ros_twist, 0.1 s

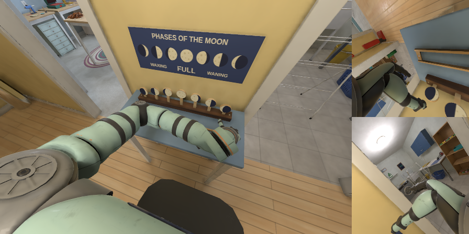R 482 -226 1317, 80 59 -5, 59 -81 -3, 81, tips 13 -10 103, 18 89 104, 3 90 105. L 444 -70 923, 91 21 -36, 1 86 51, 45, tips 13 0 104, 13 -78 105, 6 -37 62. Base. Head 20 46. Camera 137 26 1348, 54 23 -81, 34 -94 -5

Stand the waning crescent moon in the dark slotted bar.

right_twist: {linear: {x: 0.004, y: 0.000, z: -0.001}, angular: {x: 0.00, y: 0.00, z: 0.00}}
right_gripper: {position: 0.081}
right_thumb: {thumb_x: 0.000, thumb_y: 0.000, thumb_z: 0.000}
right_index: {index_x: 0.000, index_y: 0.000, index_z: 0.000}
right_middle: {middle_x: 0.000, middle_y: 0.000, middle_z: 0.000}
left_twist: {linear: {x: -0.010, y: -0.001, z: 0.019}, angular: {x: 0.01, y: -0.17, z: -0.08}}
left_gripper: {position: 0.045}
left_thumb: {thumb_x: 0.000, thumb_y: 0.000, thumb_z: 0.000}
left_index: {index_x: 0.000, index_y: 0.000, index_z: 0.000}
left_middle: {middle_x: 0.000, middle_y: 0.000, middle_z: 0.000}
cmd_vel: {linear: {x: 0.000, y: 0.000}, angular: {z: 0.00}}
head: {pan: 0.00, tilt: 0.00}
